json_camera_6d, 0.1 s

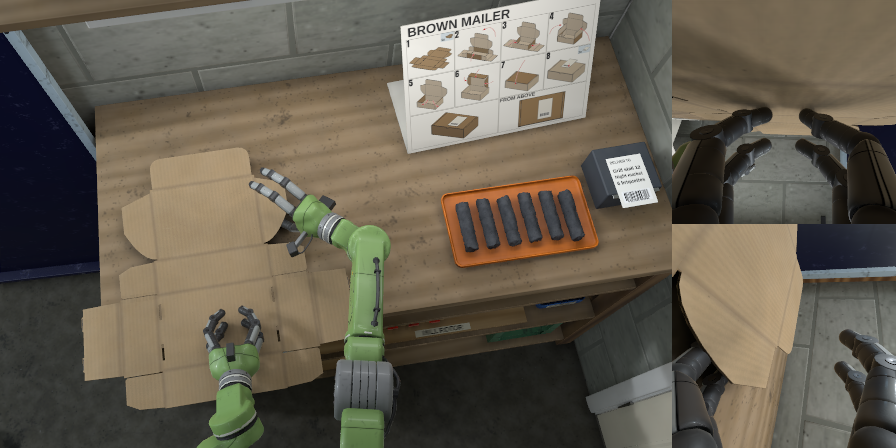R -136 -58 1435, -79 -41 46, -23 -50 -83, 110, tips 18 -64 146, 18 62 147, -18 62 147, -18 -63 147. L -206 193 1383, -14 -62 77, -99 16 -5, 25, tips 18 22 147, 18 -19 145, -18 -21 146, -18 20 147. Base. Camera 2204, -1 -37 -93
{"right": {"position": [-0.136, -0.058, 1.435], "rotation": [-0.571, 0.765, -0.297, -0.234, -0.499, -0.835], "gripper": 0.110, "thumb": [0.018, -0.064, 0.146], "index": [0.018, 0.062, 0.147], "middle": [-0.018, 0.062, 0.147], "ring": [-0.018, -0.063, 0.147]}, "left": {"position": [-0.206, 0.193, 1.383], "rotation": [0.092, 0.766, 0.636, -0.986, 0.157, -0.047], "gripper": 0.025, "thumb": [0.018, 0.022, 0.147], "index": [0.018, -0.019, 0.145], "middle": [-0.018, -0.021, 0.146], "ring": [-0.018, 0.020, 0.147]}, "base": [0.000, 0.000, 0.000]}

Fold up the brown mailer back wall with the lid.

{"right": {"position": [-0.136, -0.059, 1.430], "rotation": [-0.564, 0.768, -0.304, -0.227, -0.498, -0.837], "gripper": 0.110, "thumb": [0.019, -0.063, 0.147], "index": [0.018, 0.063, 0.147], "middle": [-0.018, 0.063, 0.147], "ring": [-0.018, -0.063, 0.147]}, "left": {"position": [-0.208, 0.199, 1.394], "rotation": [0.086, 0.778, 0.623, -0.987, 0.151, -0.053], "gripper": 0.027, "thumb": [0.018, 0.021, 0.147], "index": [0.018, -0.021, 0.147], "middle": [-0.018, -0.021, 0.147], "ring": [-0.018, 0.021, 0.147]}, "base": [0.000, 0.000, 0.000]}
